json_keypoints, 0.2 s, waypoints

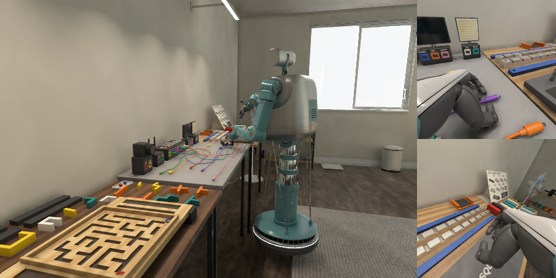R 541 -235 188, 33 27 -90, 64 -77 0, 9, tips 18 30 106, 18 64 108, 6 43 74. L 483 41 -3, 22 -59 -77, -94 -34 0, 13, tips 18 -27 107, 18 -67 108, 6 -43 74. Base. Camera -670 1859 436, 59 -79 -18, -80 -59 0
{"right": {"points": [501.7, -267.5, 296.6, 531.7, -223.8, 188.0, 550.4, -246.0, 188.1], "thumb": [17.6, 29.9, 106.1], "index": [17.5, 64.3, 108.1], "middle": [6.3, 43.5, 74.3]}, "left": {"points": [457.5, 112.3, 90.3, 467.9, 35.2, -2.5, 499.1, 46.6, -2.6], "thumb": [17.9, -27.0, 106.6], "index": [17.7, -67.1, 107.7], "middle": [6.3, -43.1, 74.0]}, "base": [0.0, 0.0, 0.000]}

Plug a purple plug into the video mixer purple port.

{"right": {"points": [502.0, -267.6, 296.6, 531.9, -223.9, 187.9, 550.6, -246.0, 188.0], "thumb": [17.7, 29.6, 106.2], "index": [17.5, 64.0, 108.0], "middle": [6.2, 43.4, 73.7]}, "left": {"points": [457.2, 112.6, 88.0, 468.8, 36.2, -5.1, 497.1, 46.6, -5.2], "thumb": [17.9, -30.0, 106.6], "index": [17.7, -64.1, 107.7], "middle": [6.3, -43.2, 74.1]}, "base": [0.3, 0.1, -0.001]}
